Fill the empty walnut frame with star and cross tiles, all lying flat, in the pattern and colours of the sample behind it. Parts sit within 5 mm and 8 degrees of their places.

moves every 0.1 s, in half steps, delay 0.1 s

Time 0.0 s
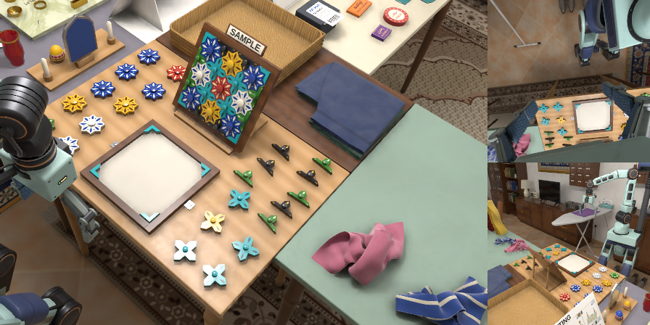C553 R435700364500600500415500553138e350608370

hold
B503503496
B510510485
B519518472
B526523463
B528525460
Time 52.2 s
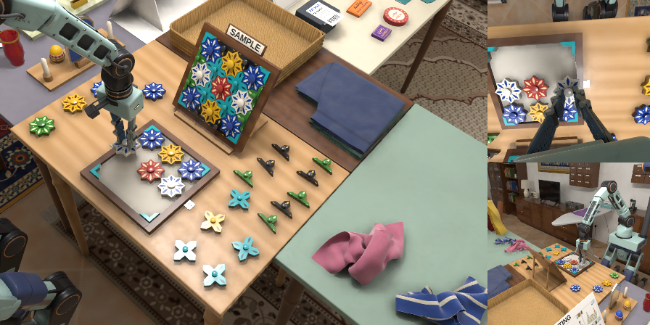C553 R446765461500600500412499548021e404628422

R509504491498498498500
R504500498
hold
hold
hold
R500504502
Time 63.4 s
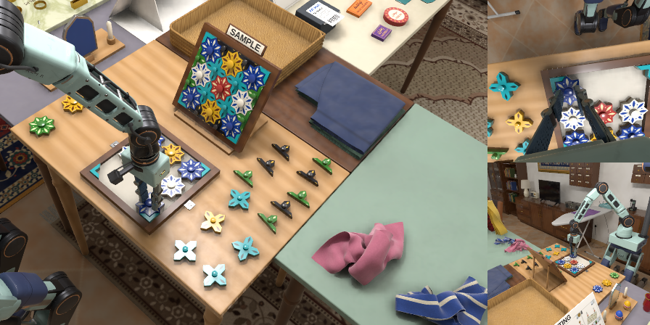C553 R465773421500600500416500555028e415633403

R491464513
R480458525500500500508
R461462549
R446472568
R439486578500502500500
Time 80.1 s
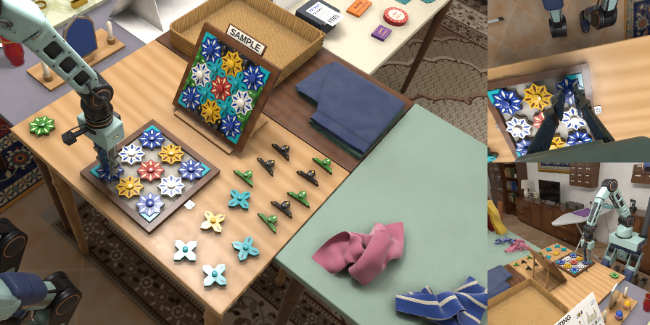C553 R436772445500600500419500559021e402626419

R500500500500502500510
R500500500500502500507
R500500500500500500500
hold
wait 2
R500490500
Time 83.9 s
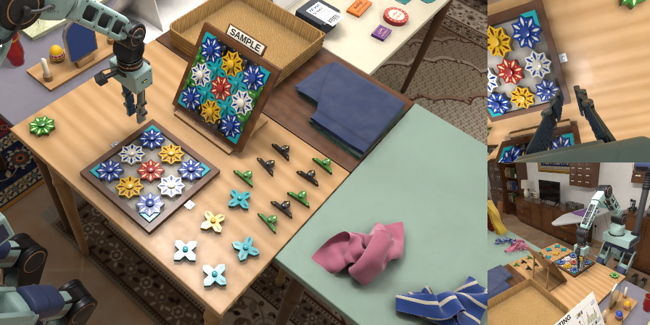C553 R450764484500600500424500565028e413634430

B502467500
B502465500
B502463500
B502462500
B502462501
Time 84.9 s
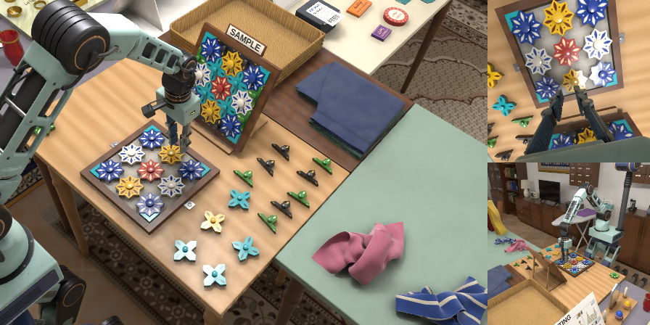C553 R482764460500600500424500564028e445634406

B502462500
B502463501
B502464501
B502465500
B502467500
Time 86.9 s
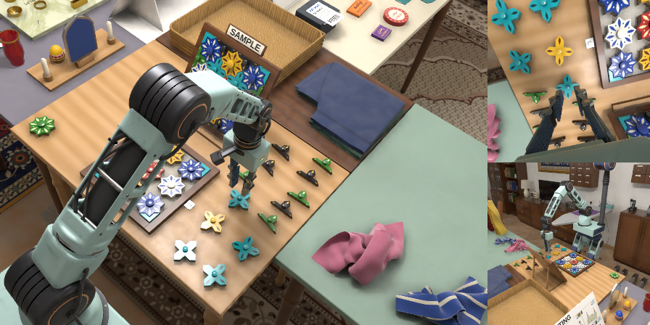C553 R522764430500600500423500564028e485634376

R504512500
R506518500
R506520498
R504514498
R502506500
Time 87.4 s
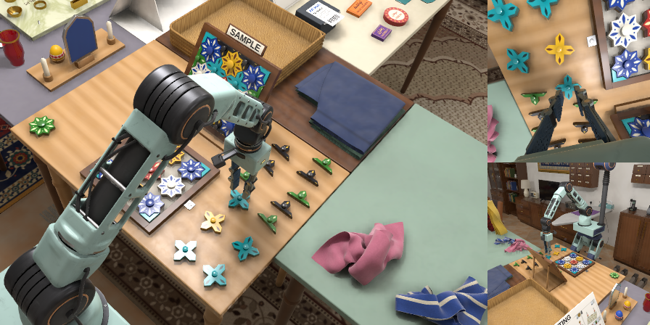C553 R523767430500600500423500564028e487636377

hold
hold
hold
R500508500
R500516500
R500524502
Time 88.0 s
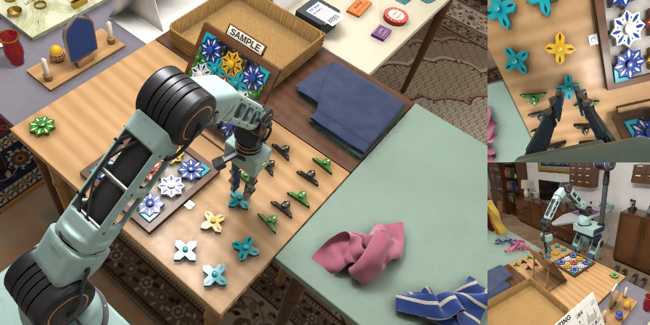C553 R523770430500600500423500564028e487638378

R500526502
R500522502
R500518500
R500510500
R500504500500500500480
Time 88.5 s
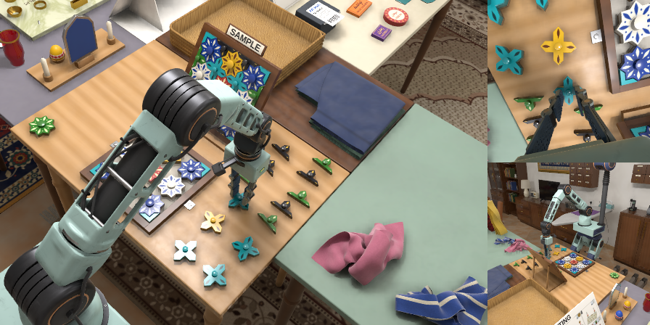C553 R523775430500600500423500564028e489641380

R498500500
hold
R500498500
hold
hold
hold
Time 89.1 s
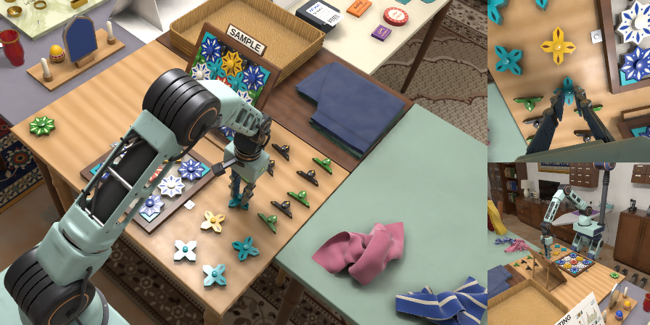C553 R523775430500600500423500564018e489641380

hold
hold
R500486500500500500495
R498472502
R486456507
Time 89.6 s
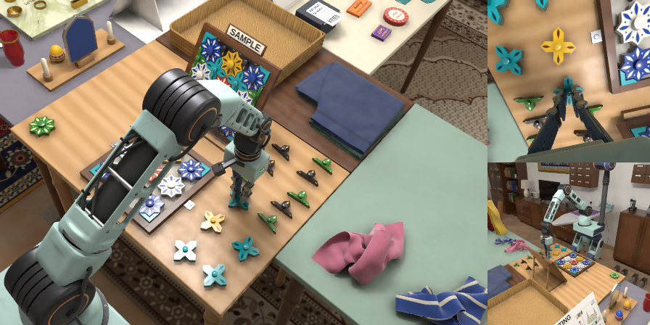C553 R523774430500600500423500564013e489640380

R471450514500498500500
R446454526500494500500
R426466537500492500500
R415482544498492500500
R409494546498492500500
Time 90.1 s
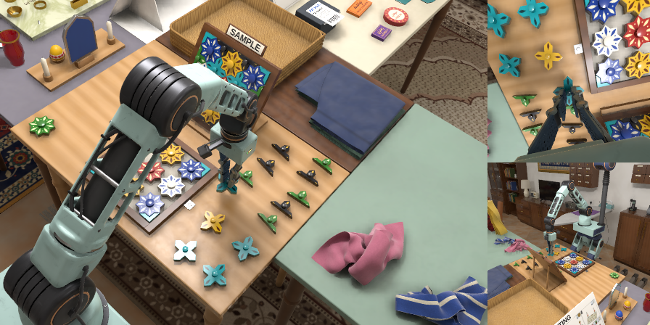C553 R512762436500600500421500562013e480633379

R409500546500492500500
R409500546502490502500
R409502546502490502500
R411506544500492502500
R409510544500492500500
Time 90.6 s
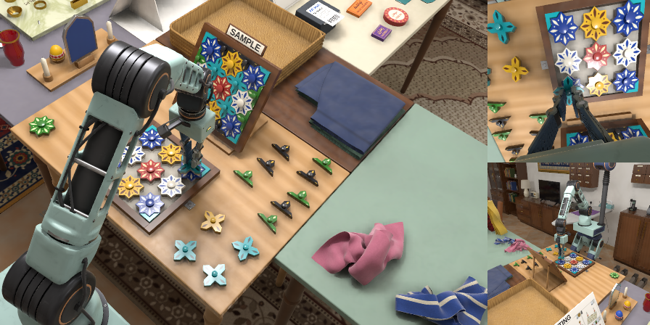C553 R488762448500600500416500555013e469633386

R413512544500492500500
R422512539500492500500
R436512532500494502500
R455510523502496502500
R473506512
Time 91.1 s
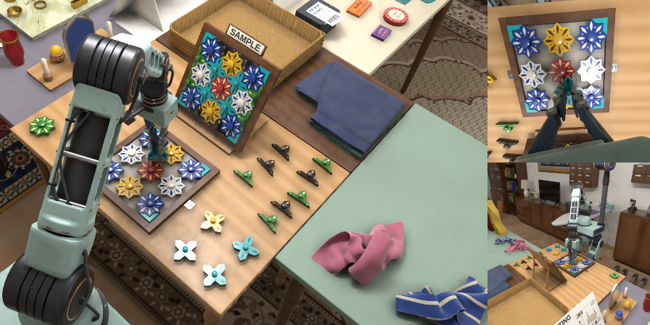C553 R466765460500600499413500549013e460637394

R486502507502498500500
hold
hold
hold
hold
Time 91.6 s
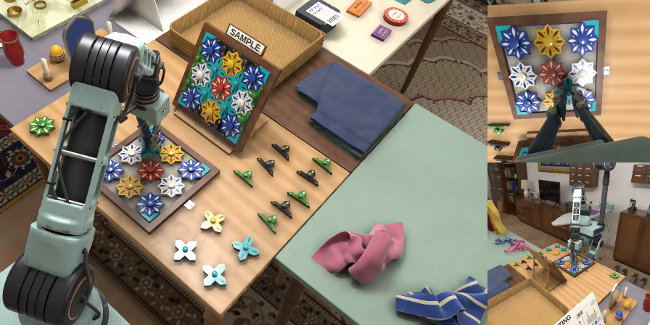C553 R462766462500600500412500547013e458638395

R500506500
R502512502
R502516502
R500518502
R500520500
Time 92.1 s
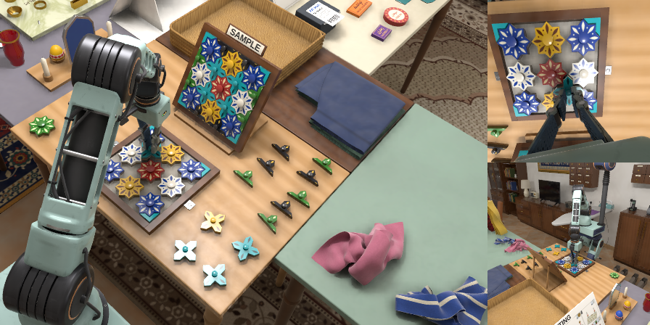C553 R462769462500600500412500547013e459639396

R500520500
R500514500
R500510500
hold
R500502500
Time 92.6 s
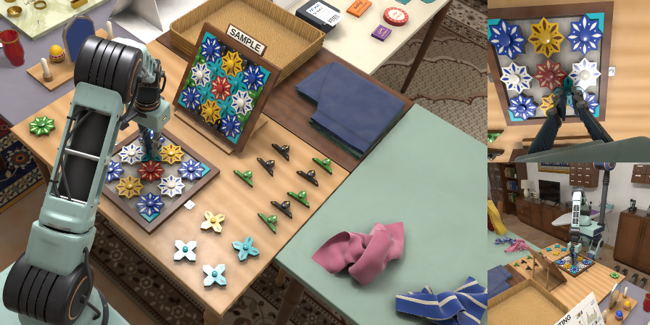C553 R462773462500600500412500547013e459641398

hold
hold
R500502500500500500510
R500502500500500500507
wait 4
R500488500
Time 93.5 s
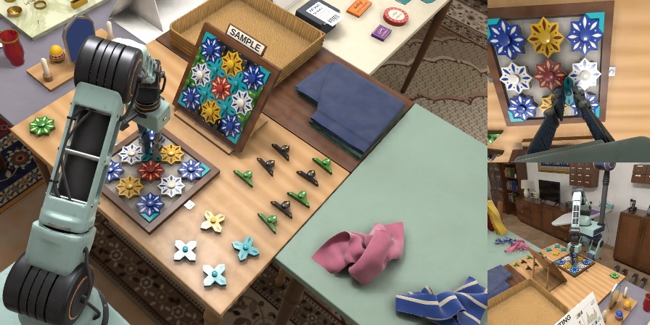C553 R462773462500600500412500547020e459642399

R502476498
R511462489
R523456477498500500508
R541462455
R560472438
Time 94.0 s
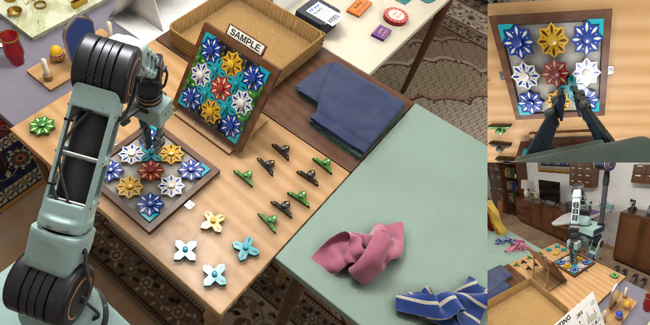C553 R464766459500600500412500547022e459637394

R570486429500502500500
R572496429
R573500427
R575500425
R575500423500502500500
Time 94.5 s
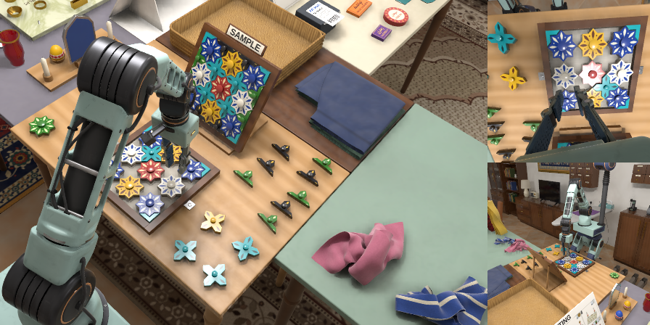C553 R485762438500600500412500548028e469627379

R573500425
R573500425e535490458
R571502425e533492458
R573504427498502500500e532496462
R573508425
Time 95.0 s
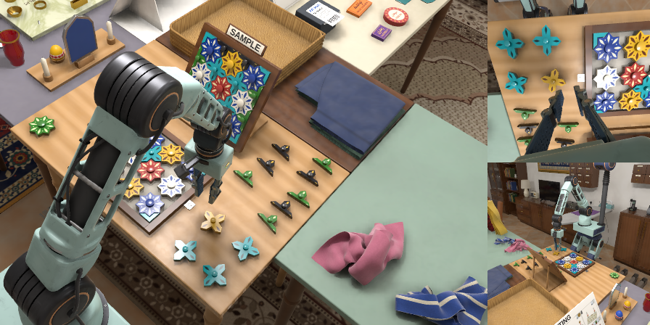C553 R503762419500600501413499549028e476625369

R573512427
R570516429
R562518436500502498500
R553520447
R536516462
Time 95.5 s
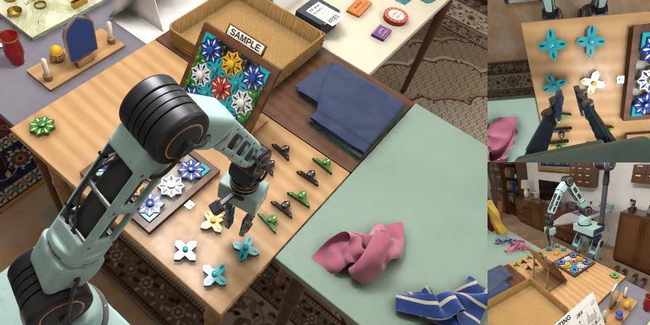C553 R522766400499600501413499550028e485626360

R523510479
R511504491
hold
hold
hold
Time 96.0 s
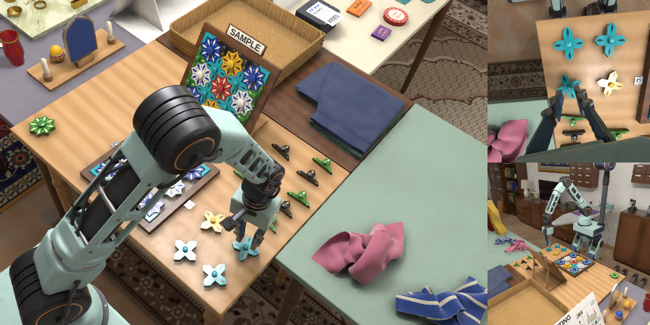C553 R527768394500600500413500550028e489627358

hold
R500506498
R498514498
R498522500
R500524500
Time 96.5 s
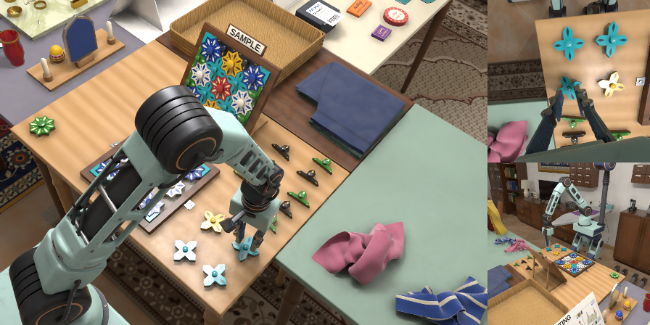C553 R527770394500600500413500550028e490628358

R500522500
R500516500
R500508500
R500504502500500500480
hold
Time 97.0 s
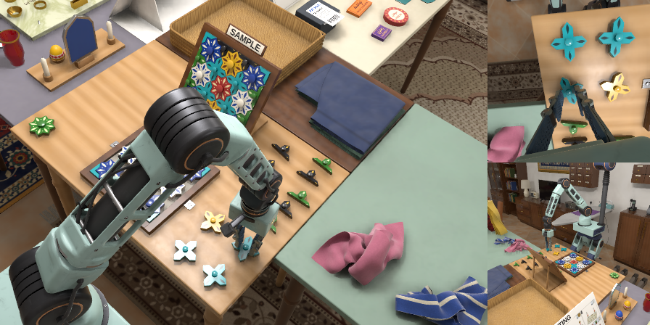C553 R527775394500600500414500550026e492631360

R500498500
hold
hold
hold
R500488500500500500495
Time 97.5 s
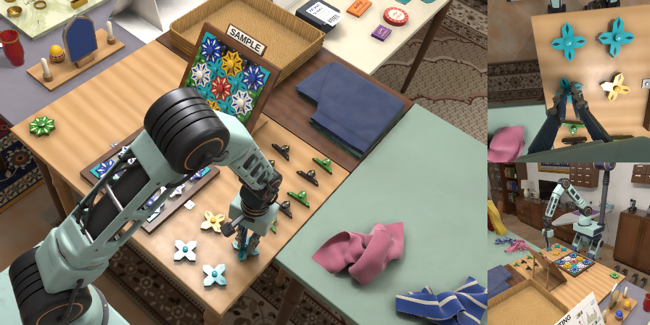C553 R527774394500600500414500550013e492631360

R498472502
R489456511500502500500
R476450526500504500500
R455454547498508500500
R438466566498512500500
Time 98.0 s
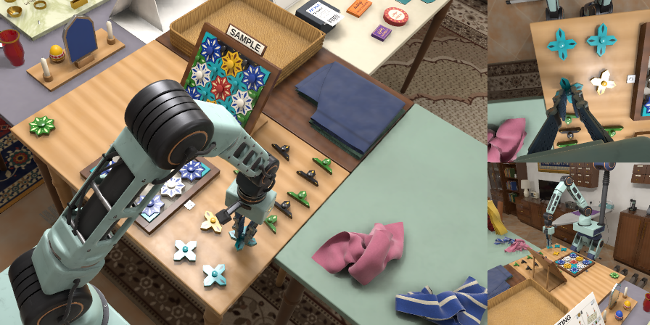C553 R523765398500600500415500552013e486626359

R429484577500514500500
R425496581500514502500
R423500583500514502500
R425500583502514500500
R425502579502514500500
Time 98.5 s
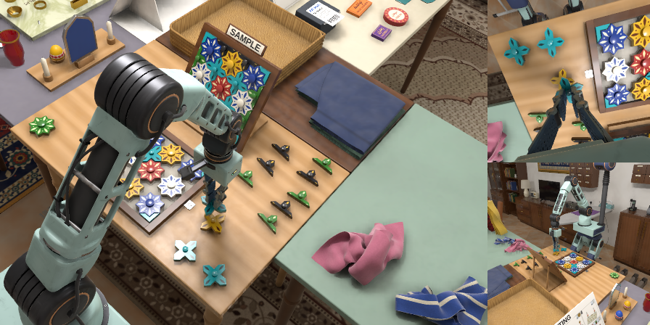C553 R504762420500600499422500563013e476625369

R425506579502514500500
R425510581500514502500
R427512579500512502500
R436512568502512500500
R448512557502510500500
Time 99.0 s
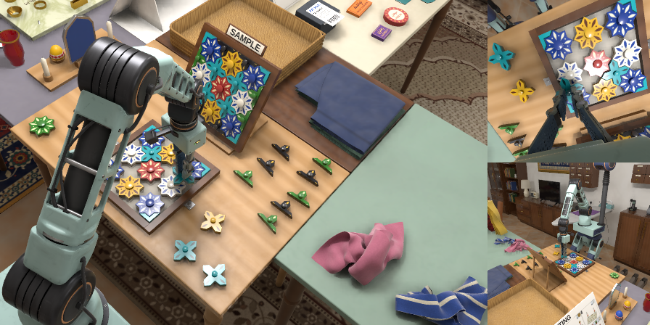C553 R484764441500600499431501572013e466629383

R464508538502506500500
R477506523502504502500
R489502511
R496502502500500500500
R500500500
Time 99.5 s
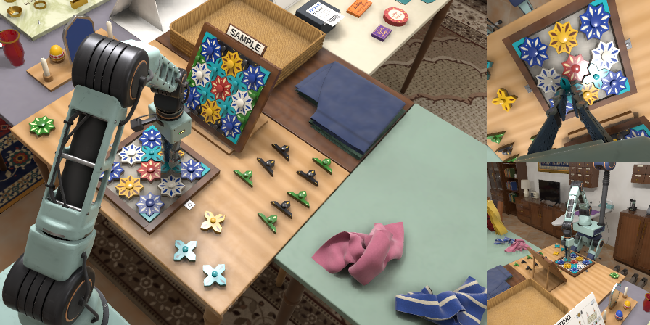C553 R477766449500600500435500576013e462633389

hold
hold
R500506500
R500512500
R500518500500502500500
R500520500
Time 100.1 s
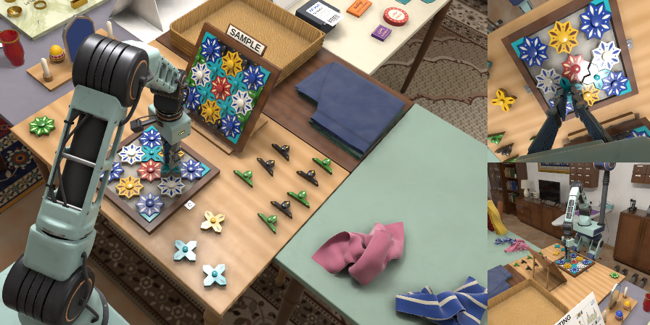C553 R477767449500600500435500576013e462634390

R500520500
R502518500
R500514500
R500510500
hold
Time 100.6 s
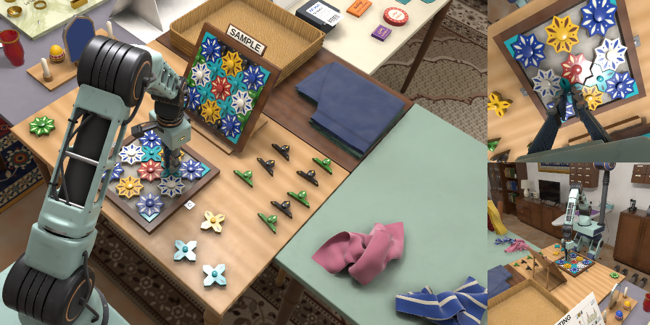C553 R477772449500600500435500576013e463636393

hold
R500502500500500500510
R500502500500500500507
hold
hold
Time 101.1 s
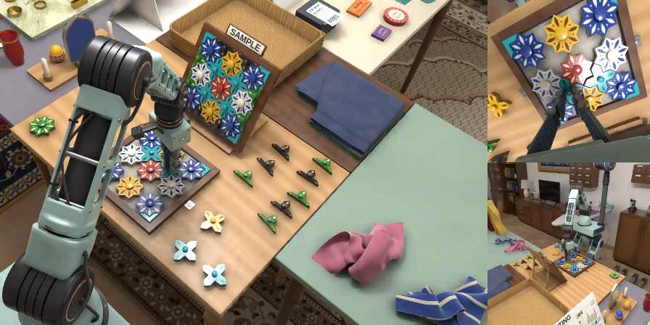C553 R477773449500600500435500576021e463637393

hold
hold
hold
hold
hold
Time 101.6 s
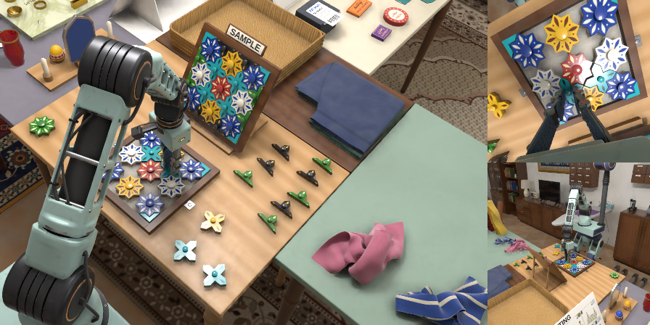C553 R477773449500600500435500576020e463637393

R500488500
R502476496
R503462484
R508456467500500500508
R514460441
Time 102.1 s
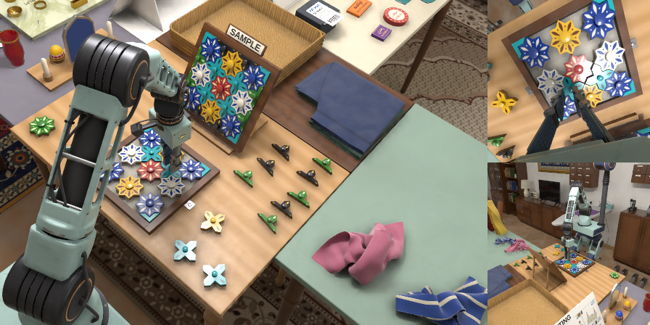C553 R477767447500600500435500576020e462634390

R521472417
R524486404
R524496398
R524504398
R526508398
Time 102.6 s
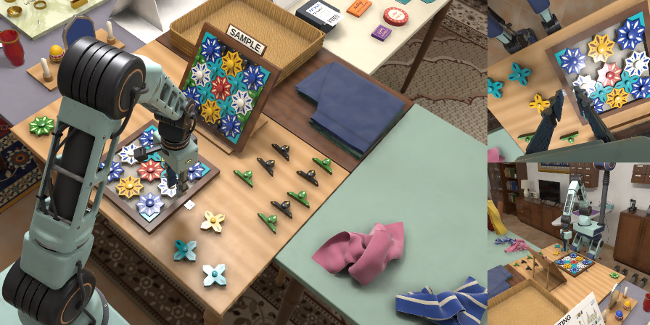C553 R483762423500600501435499576028e463622374

R526514398498502500500
R524518400
R520518413
R519518425
R513514449
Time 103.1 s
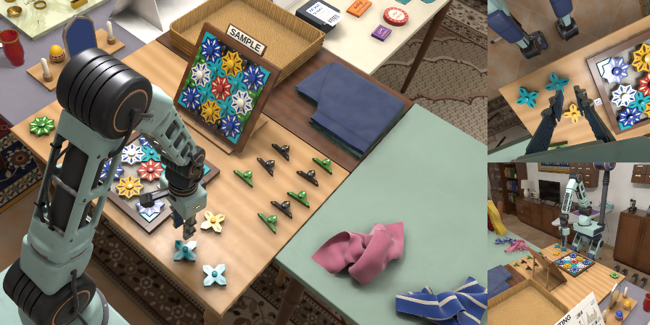C553 R488766397500600501436499577028e466618363

R508510469
R503504488
R502502496
hold
R500500500
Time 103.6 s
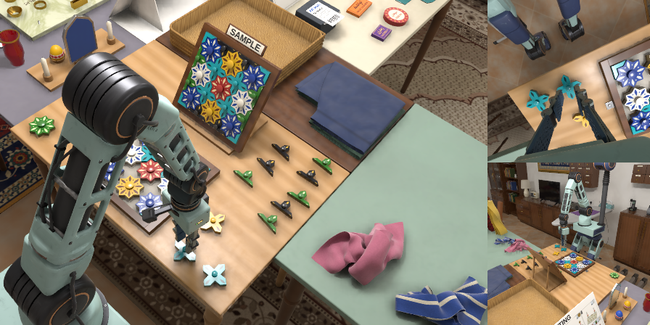C553 R490768391500600500436500577028e468618361

hold
hold
R500508500
R500516500
R500522500
R500524500
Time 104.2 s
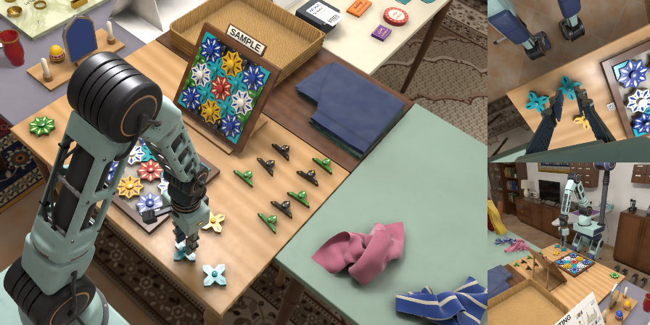C553 R490770391500600500436500577028e469619362

R500522500
R500516500
R500508500
R500504500500500500480
hold
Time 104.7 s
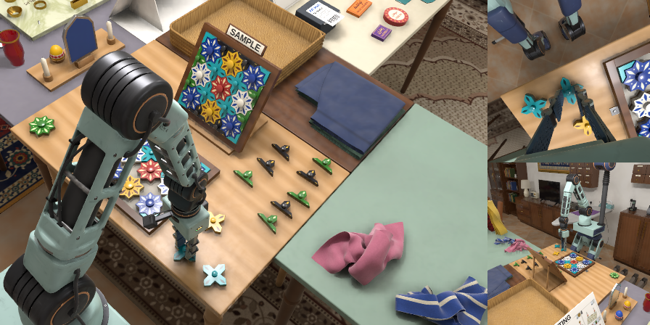C553 R490775391500600500436500577028e472622366

R500498500
hold
hold
hold
R500488500500500500495
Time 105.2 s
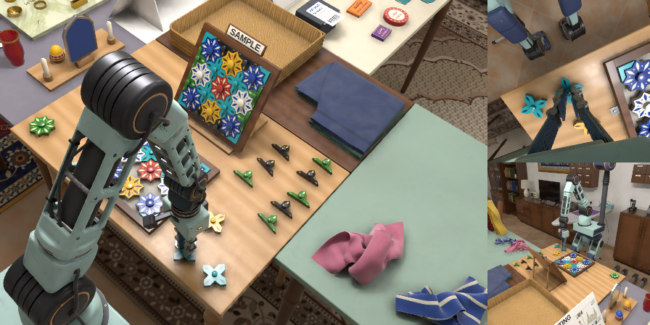C553 R490774391500600500436500577013e472622366

R498472502
R491458511
R482450525
R465454548500498500500e463482484
R450468567500496500500e470492504
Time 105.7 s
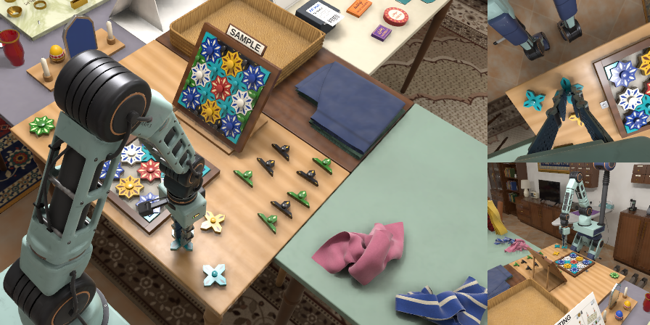C553 R486764396500600500435500576013e464616361

R443484578500496500500
R439494582
R439500584502496502500
R439500582
R439502582502496500500
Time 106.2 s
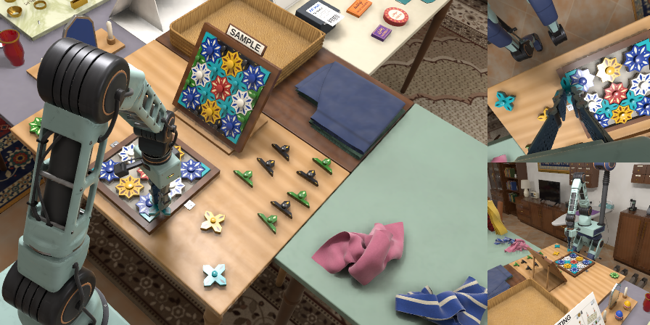C553 R471762417500600500433500574013e459618368

R439506582500496500500
R441510582
R443512580502496502500
R448512571
R458512557502498500500
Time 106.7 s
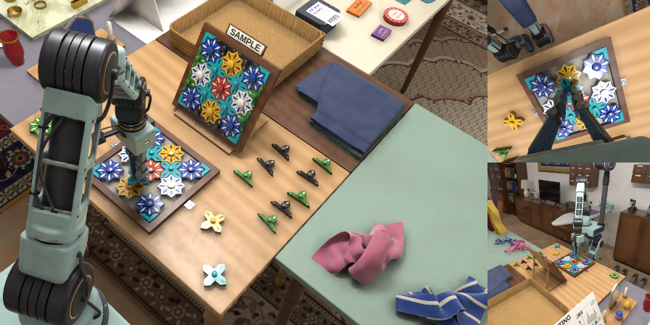C553 R455764439500600499431501572013e453625382

R471510542502498500500
R482506525
R493502510
hold
R500500500
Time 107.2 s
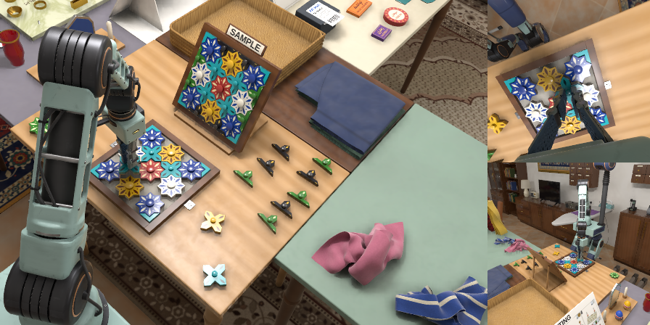C553 R450766447500600500430500571013e450630389

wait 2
R500504500
R500510500
R500518500
R500520500
R500522502
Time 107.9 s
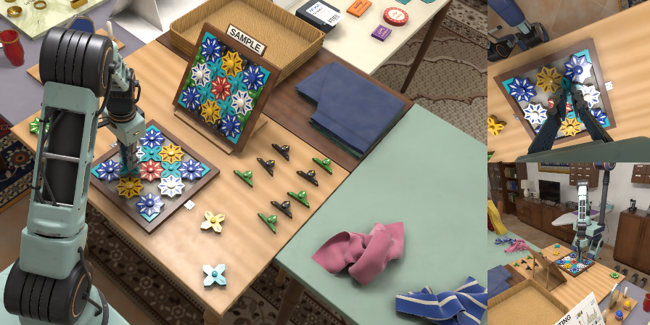C553 R450768447500600500430500571013e450631390

R500520500
R500514500
R500510500
hold
hold
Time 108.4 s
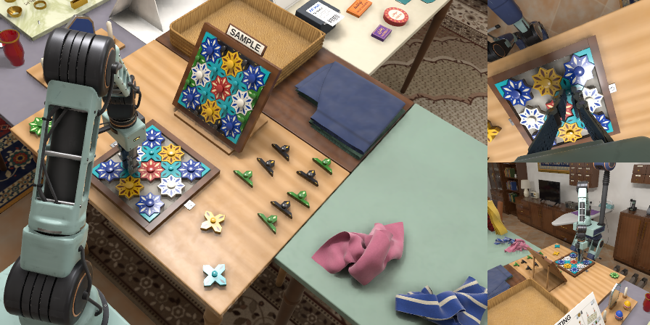C553 R450773447500600500430500571013e450633393

R500502500500500500510
R500502500500500500507
R500500500
hold
hold
hold
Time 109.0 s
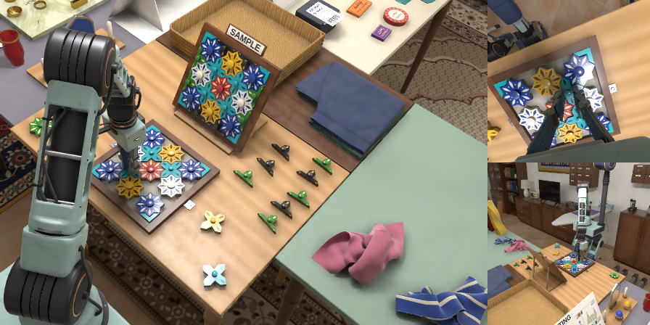C553 R450773447500600500430500571020e450633393

R500488500
R502476498
R509462487
R520456475500500500508
R539460453
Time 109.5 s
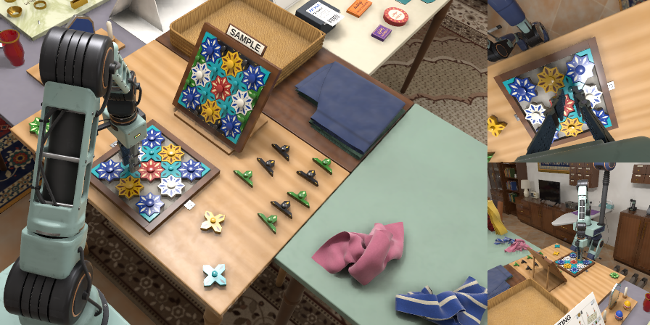C553 R451767445500600500430500571020e450630390

R554472436
R563486426
R567494422
R567500422
R567500420
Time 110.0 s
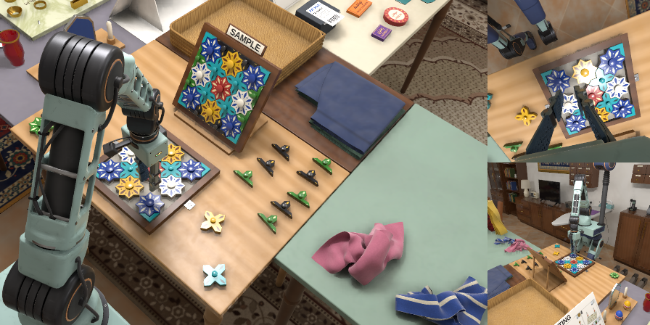C553 R467762427500600501430499571028e456621376

R567500420
R565500422
R567500422
R567502422
R567504420
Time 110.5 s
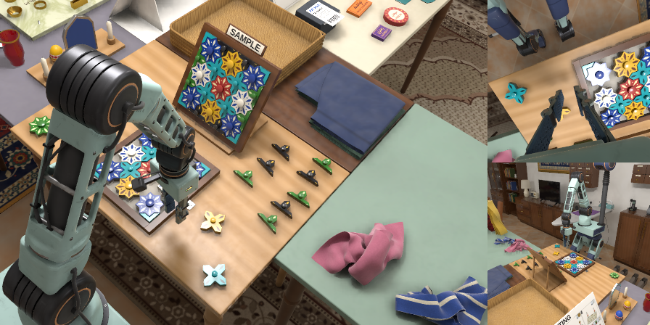C553 R485762405500600501430499571028e463617364

R565508422
R565512424498498498500
R563518424
R558520432
R546518443
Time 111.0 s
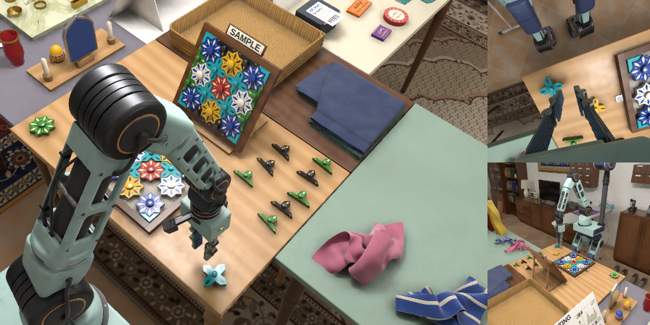C553 R502765383500600500429500571028e471617355

R532512462
R521510477
R509506489
hold
hold
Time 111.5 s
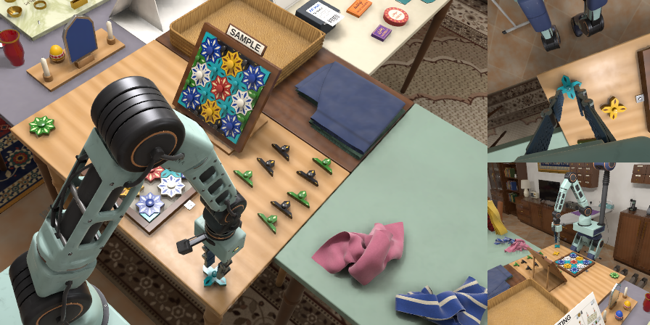C553 R508768375500600500429500571028e478619352

hold
hold
R500506500
R500514500
R500522500
R498526500
